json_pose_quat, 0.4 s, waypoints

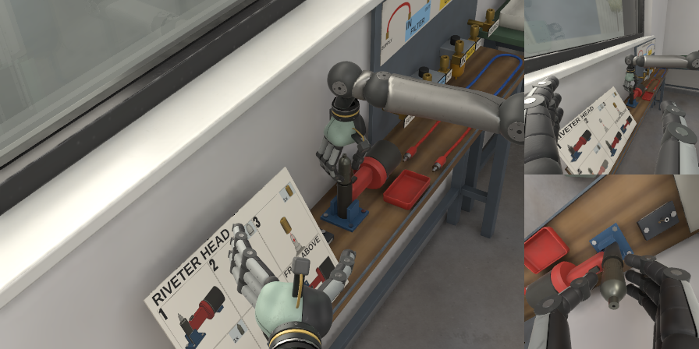R 599 -258 150, 0 0 -100, 63 77 0, 35, tips 0 -27 145, 23 25 146, 0 26 146, -23 25 146. L 465 334 484, 41 -91 -7, -90 -39 -21, 126, tips 0 76 145, 23 -74 147, 0 -74 147, -23 -74 147. Base. Camera 190 906 1127, 37 -69 -62, -91 -42 -8
{"right": {"position": [0.599, -0.258, 0.150], "rotation": [0.002, 0.336, 0.942, 0.002], "gripper": 0.035, "thumb": [0.000, -0.027, 0.145], "index": [0.023, 0.025, 0.146], "middle": [0.000, 0.026, 0.146], "ring": [-0.023, 0.025, 0.146]}, "left": {"position": [0.465, 0.334, 0.484], "rotation": [0.307, 0.568, -0.460, 0.609], "gripper": 0.126, "thumb": [0.000, 0.076, 0.145], "index": [0.023, -0.074, 0.147], "middle": [0.000, -0.074, 0.147], "ring": [-0.023, -0.074, 0.147]}, "base": [0.000, 0.000, 0.000]}

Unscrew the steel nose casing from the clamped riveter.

{"right": {"position": [0.599, -0.257, 0.150], "rotation": [0.002, 0.705, 0.709, 0.001], "gripper": 0.036}, "left": {"rotation": [0.306, 0.568, -0.460, 0.609]}}
